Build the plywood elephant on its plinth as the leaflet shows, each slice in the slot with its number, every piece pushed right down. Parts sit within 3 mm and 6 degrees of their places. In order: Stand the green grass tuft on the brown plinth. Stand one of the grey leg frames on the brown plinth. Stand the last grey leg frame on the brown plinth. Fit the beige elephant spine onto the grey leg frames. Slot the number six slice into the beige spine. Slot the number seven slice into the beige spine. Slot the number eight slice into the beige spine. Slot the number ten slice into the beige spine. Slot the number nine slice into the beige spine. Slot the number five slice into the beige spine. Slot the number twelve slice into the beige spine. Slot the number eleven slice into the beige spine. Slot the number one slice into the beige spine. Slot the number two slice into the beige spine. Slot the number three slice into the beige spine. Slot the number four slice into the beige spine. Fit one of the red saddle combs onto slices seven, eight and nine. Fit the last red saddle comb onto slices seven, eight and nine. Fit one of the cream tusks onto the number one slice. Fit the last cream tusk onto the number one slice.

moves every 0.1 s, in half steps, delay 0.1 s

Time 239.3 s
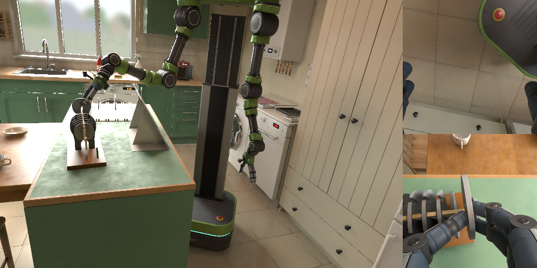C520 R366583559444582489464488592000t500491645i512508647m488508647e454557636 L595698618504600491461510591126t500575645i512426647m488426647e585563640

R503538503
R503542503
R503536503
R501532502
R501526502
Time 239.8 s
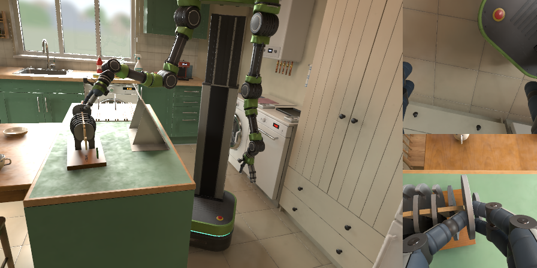C520 R366590559444582489464488592000t500491645i512508647m488508647e455558637 L595698618504600491461510591126t500575645i512426647m488426647e585563640

R501524502
R503516503
hold
hold
R501498502
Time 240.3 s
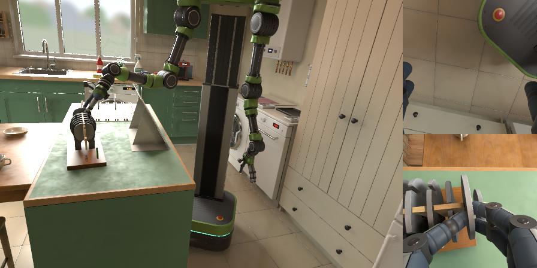C520 R366594559444582489464488592000t500491645i512508647m488508647e456558637 L595698618504600491461510591126t500575645i512426647m488426647e585563640

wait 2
Rt500511495i500489495m500488495
R501500502t500499500i500499500m500499500
Rt500499500i500501500m500501500
Rt500498500i500503500m500503500
R501498502t500497500i500504500m500504500
R501494502t500493500i500507499m500507499
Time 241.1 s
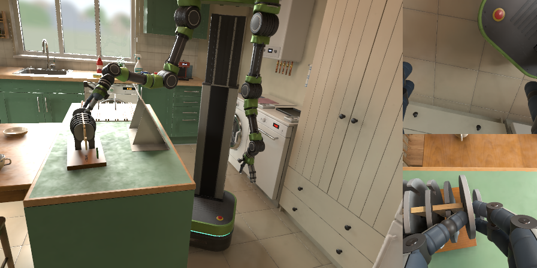C520 R366594559444582489464488592004t500489645i512510647m488511648e456558637 L595698618504600491461510591126t500575645i512426647m488426647e585563640

R501488502t500492500i500505500
R503484500t500491501
R503480500t500492501m500501500
R503478500
R500472503
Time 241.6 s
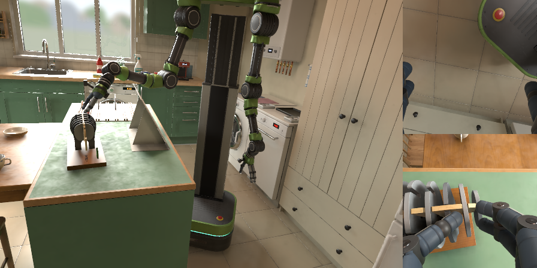C520 R366592559444582489464488592018t500481645i512516647m488516647e455558637 L595698618504600491461510591126t500575645i512426647m488426647e585563640

R495468504t500499501
R488466507t500503500
R481470508t500504500
R475480511
R475492511t500502500
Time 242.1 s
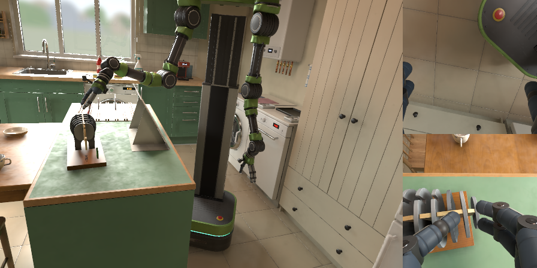C520 R364586560444582489464488592017t500481646i512516647m488516647e453557636 L595698618504600491461510591126t500575645i512426647m488426647e585563640

R484508509
R491522505
R498532504
R503534503
R503526503
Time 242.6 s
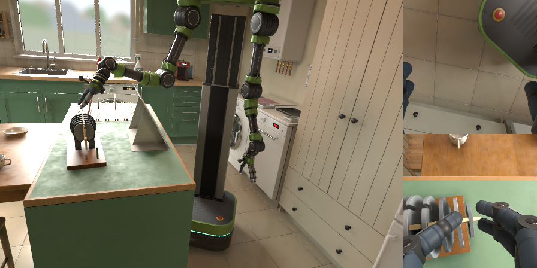C520 R360589561444582489464488592016t500483646i512516647m488516647e452557636 L595698618504600491461510591126t500575645i512426647m488426647e585563640

R503518503
hold
hold
R501500502
hold
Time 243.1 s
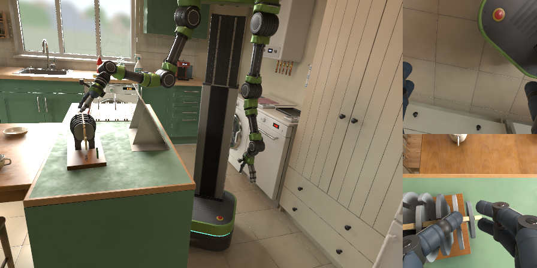C520 R360592561444582489464488592016t500483645i512516647m488516647e452557636 L595698618504600491461510591126t500575645i512426647m488426647e585563640

hold
R501478504
R499458511500504500500
R490446529500512500500
R484452550502522499500
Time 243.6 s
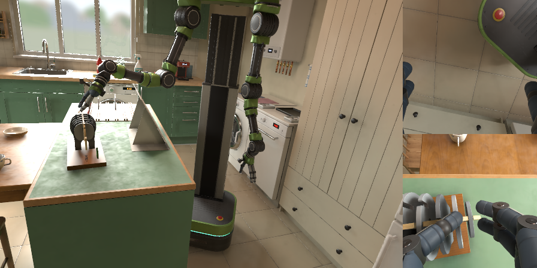C520 R360588562444582489465488593016t500483646i512516647m488516647e452557636 L595698618504600491461510591126t500575645i512426647m488426647e585563640

R477474572502532496500
R471498587502538496500
R466514596502542496500
R463522602500544497500
R462522605502546496500
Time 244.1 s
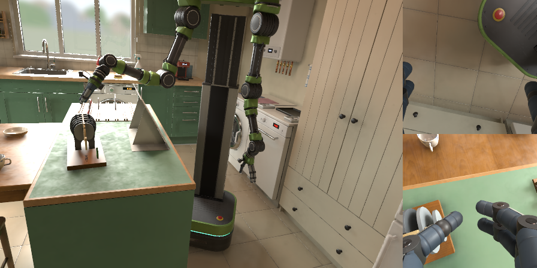C520 R354586578445584504488487598016t500483646i512516647m488516647e453558640 L595698618504600491461510591126t500575645i512426647m488426647e585563640

R464522606499546496500
R465522605499546496500
R464522606499546496500
R464522606500546497500
R462520605500546497500
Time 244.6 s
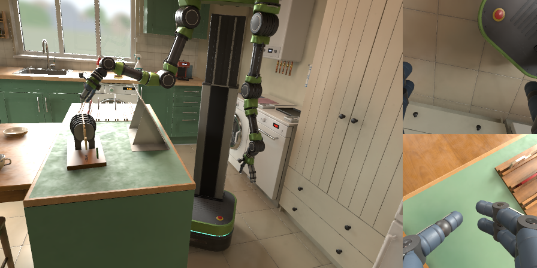C520 R346591600453586521521488597016t500483646i512516647m488516647e452558644 L595698618504600491461510591126t500575645i512426647m488426647e585563640

R462522605500546497500
R462520605499546496500
R464520606499546496500
R464520606497546497500
R464522606497546497500
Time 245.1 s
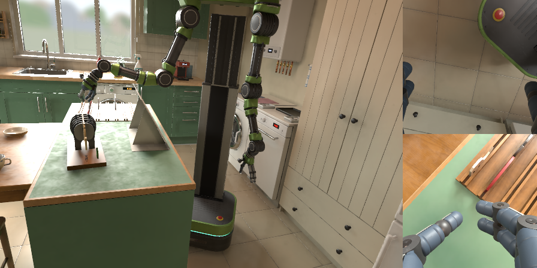C520 R338596623465587534551487585016t500483646i512516647m488516647e447557647 L595698618504600491461510591126t500575645i512426647m488426647e585563640

R462522605497546497500
R462522605497546497500
R462522605497546497500
R462522605497546497500
R462520605497546497500
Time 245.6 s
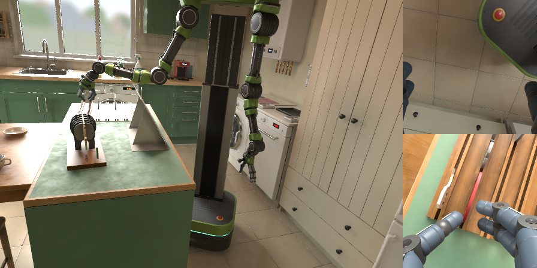C520 R330601645481589541576487563016t500483646i512516647m488516647e438554650 L595698618504600491461510591126t500575645i512426647m488426647e585563640

R464520606496544498500
R464522606497544500500
R467526598497542500500
R470530585497536500500
R480536561497526500500
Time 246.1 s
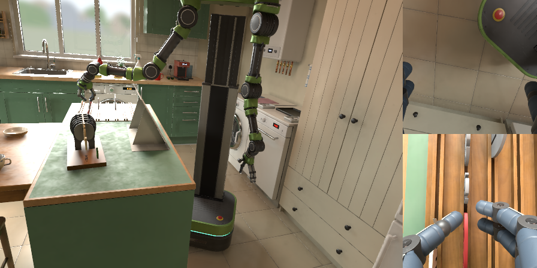C520 R323607667496590543593487536016t500483646i512516647m488516647e426547655 L595698618504600491461510591126t500575645i512426647m488426647e585563640

R488538539498516501500
R497528518
hold
hold
hold
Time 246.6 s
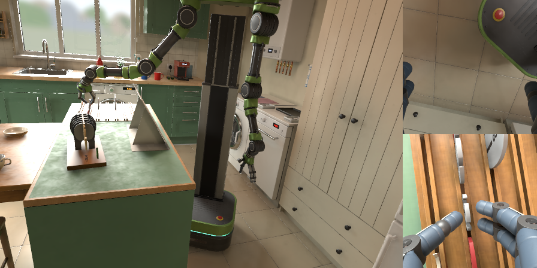C520 R320613673500591542596488527016t500483646i512516647m488516647e422544656 L595698618504600491461510591126t500575645i512426647m488426647e585563640

R502502499
R500506497
R500518497
R502528499
R503536500
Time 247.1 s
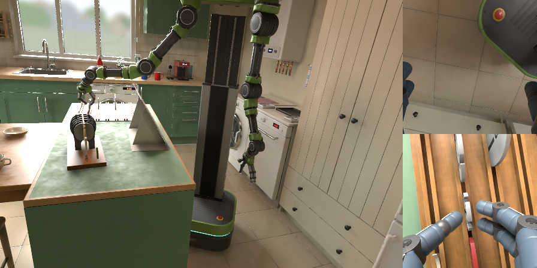C520 R320616673500591542596488527016t500483646i512516647m488516647e421544656 L595698618504600491461510591126t500575645i512426647m488426647e585563640

R503534500
R503522500
R503510500
R503500500500500500500
hold
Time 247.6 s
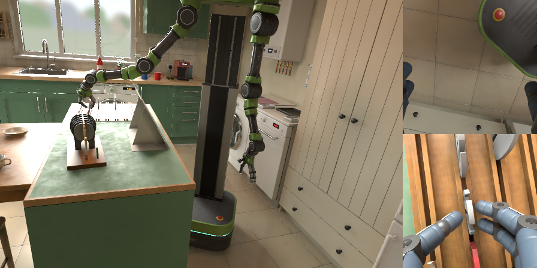C520 R320621673500591542596487527016t500483646i512516647m488516647e420542656 L595698618504600491461510591126t500575645i512426647m488426647e585563640

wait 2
Rt500505500i500494500m500495500
hold
Rt500505500i500494500m500495500
Rt500505500i500494500m500494500
Rt500505500i500494500m500494500
Rt500503500i500497500m500494500
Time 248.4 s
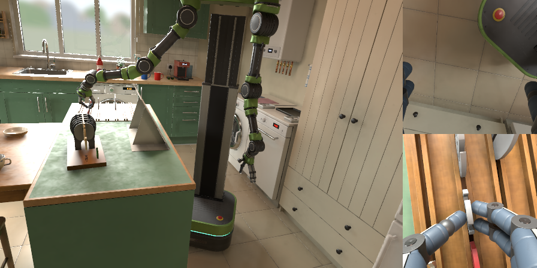C520 R320621673500591542596487527004t500489646i512509647m488510647e420542656 L595698618504600491461510591126t500575645i512426647m488426647e585563640

Rt500505498i500495498m500496498
Rt500515493i500488494m500490495
Rt500523487i500481490m500483491
Rt500525485i500480489m500481490
R501496502i500479489m500481490
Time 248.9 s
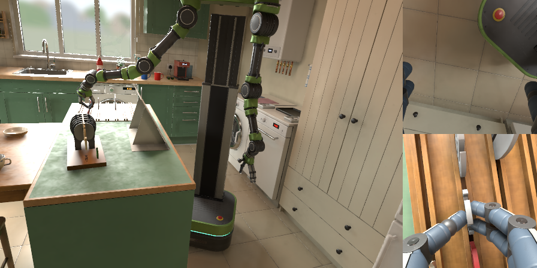C520 R320621673500591542596487527000t500491645i512507647m488508647e420542656 L595698618504600491461510591126t500575645i512426647m488426647e585563640

R501490502
R501484502
R503478500
R504464499500498500500
R506444492
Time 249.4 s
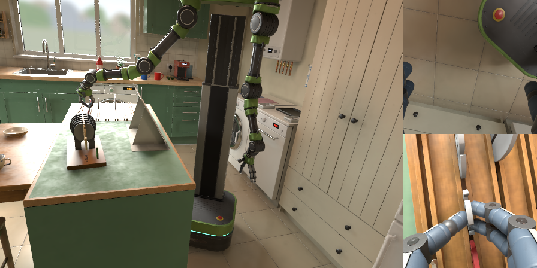C520 R320618673500591542596487527000t500491645i512508647m488508647e421543656 L595698618504600491461510591126t500575645i512426647m488426647e585563640

R513428476500492500500
R524426451500486500500
R538436424500478500500
R547448400502472499500
R553460385500468500500
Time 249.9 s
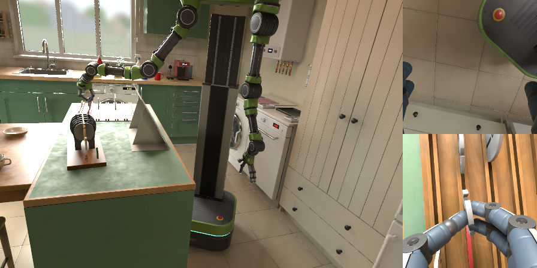C520 R324605663496591542593488536000t500491645i512508647m488508647e430550653 L595698618504600491461510591126t500575645i512426647m488426647e585563640

R553466380500466500500
R555468378500466500500
R554468381500466500500
R554468381499466498500
R554468381499466498500
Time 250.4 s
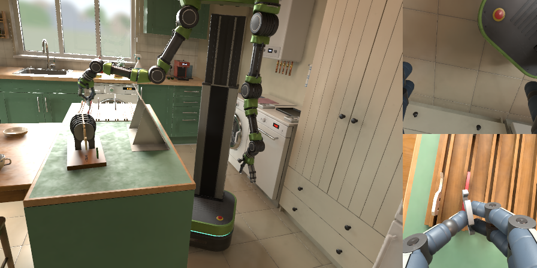C520 R335598638485590540581488557000t500491645i512508647m488508647e441555647 L595698618504600491461510591126t500575645i512426647m488426647e585563640

R554466381499466498500
R556466380500466500500
R556466380500466500500
R555466378500466500500
R554466381499466498500
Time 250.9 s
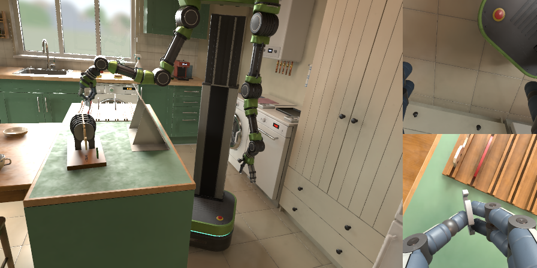C520 R345591612476590536564487576000t500491645i512508647m488508647e447556641 L595698618504600491461510591126t500575645i512426647m488426647e585563640

R556466380499466498500
R554466381499466498500
R553466380500466500500t500523488m500480490
R553466380500466500500
R555466378500466500500
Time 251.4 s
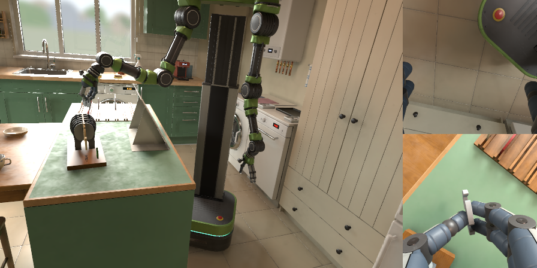C520 R356585586468590529543487589000t500491645i512508647m488508647e449555634 L595698618504600491461510591126t500575645i512426647m488426647e585563640

R556468380499466498500
R553468380499466498500
R553468380499466498500
R553470380500466500500
R555474378500466500500
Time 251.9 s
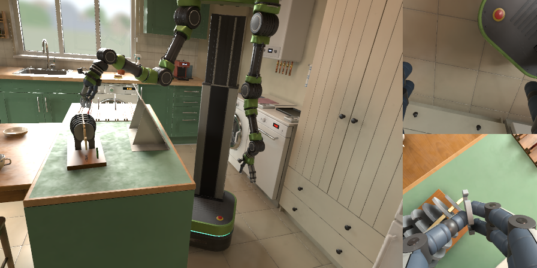C520 R367578559462590520520487597000t500491645i512507647m488508647e448551624 L595698618504600491461510591126t500575645i512426647m488426647e585563640

R555478378498464501500
R555482378497464500500
R555484378497464500500
R555484378499464498500
R555484378500464500500
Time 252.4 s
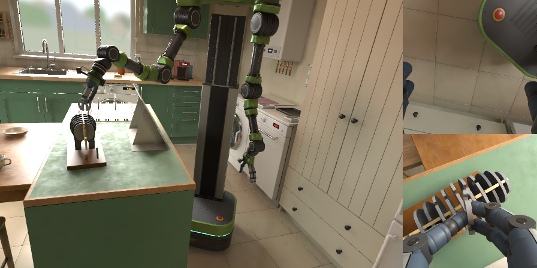C520 R378574533458590510494487599000t500491645i512507647m488508647e448545611 L595698618504600491461510591126t500575645i512426647m488426647e585563640

R555484378500464500500
R555484378500466500500
R550492388497468500500
R544506403497472500500
R533524430497478500500
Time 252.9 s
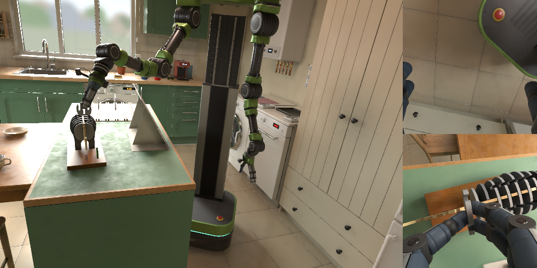C520 R389572507457590500470486594000t500491645i512507647m488508647e448535598 L595698618504600491461510591126t500575645i512426647m488426647e585563641

R521536456499486498500
R510534481
R503522495
R503508500
Ri500478488
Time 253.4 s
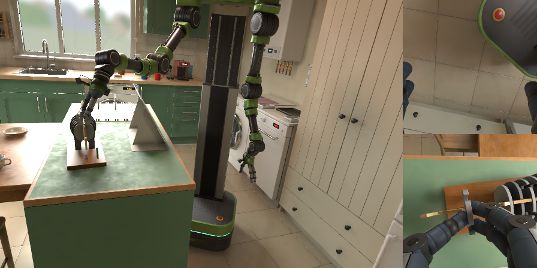C520 R392578499458590496462487592000t500491645i512507647m488508647e448532595 L595698618504600491461510591126t500575645i512426647m488426647e585563641

hold
hold
R501502502498500501500
R498506501
R500514503
R500516503497500500500
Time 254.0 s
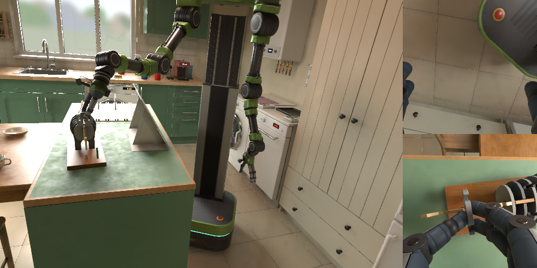C520 R392579498457590495462487592000t500491645i512507647m488508647e448532595 L595698618504600491461510591126t500575645i512426647m488426647e585563641

R503514503
hold
hold
R501498502
hold
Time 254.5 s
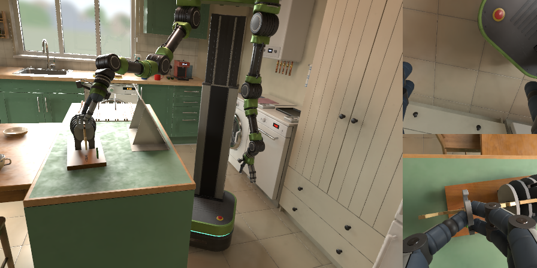C520 R392582498457590494462488592000t500491645i512507647m488508647e448533595 L595698618504600491461510591126t500575645i512426647m488426647e585563641

hold
R501510502
R501524502500502500500
R501534502
R501534502
R501528502
R503524503
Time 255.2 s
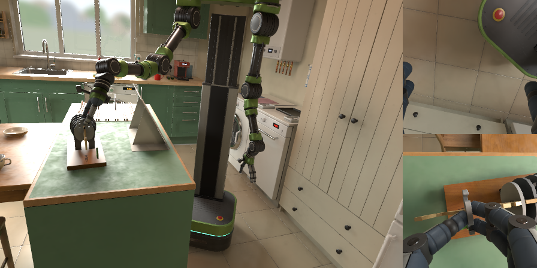C520 R392587498457590495463488592000t500491645i512507647m488508647e448532595 L595698618504600491461510591126t500575645i512426647m488426647e585563641

R503514503
hold
hold
hold
R500500503t500517492i500483492m500485493
Rt500506498i500494498m500495498
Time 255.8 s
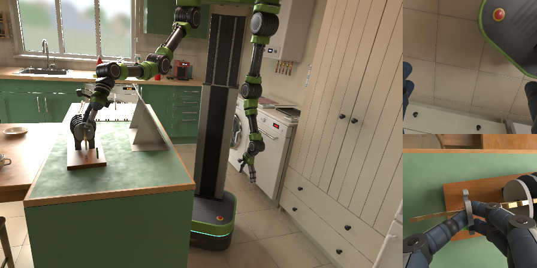C520 R392590498457590495463488592000t500491645i512507647m488508647e448533595 L595698618504600491461510591126t500575645i512426647m488426647e585563641

Rt500499500i500501500m500501500
Rt500498500i500502500m500502500
R503496503t500497500i500503500m500503500
R503492503t500497499i500504499m500504499
R503488503t500494499i500508499m500507499
